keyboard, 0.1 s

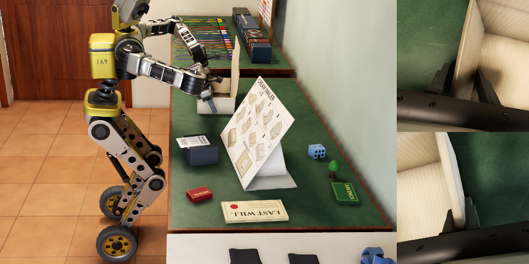R 95 893 2041, 42 91 0, 0 0 -100, 9. L 91 875 2287, 42 91 0, 0 0 -100, 46. Base. Camera 915, 1 44 90, 100 -3 0

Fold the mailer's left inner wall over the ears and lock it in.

R> x2 L> x1
